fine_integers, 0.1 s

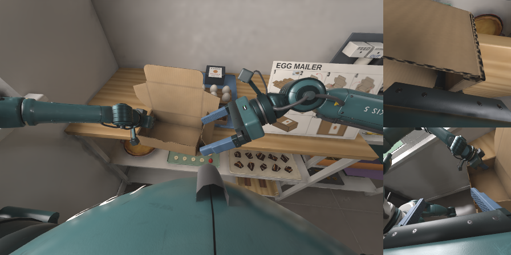R 324 -7 1075, -14 84 -52, 97 2 -23, 110. L 515 246 868, 57 -7 -82, 13 99 0, 9. Base. Head 6 50. Camera 105 7 1355, 64 7 -77, 10 -99 0
32362,-703,107522,-16320,-14708,-6625,11000,51464,24554,86843,1630,25255,-466,884,0,0,0,1034,8743

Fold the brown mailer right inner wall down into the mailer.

32734,-2533,104308,-17395,-16502,-5984,11000,51377,24496,86148,1599,25253,-513,0,-5,-10,-5,1042,8740
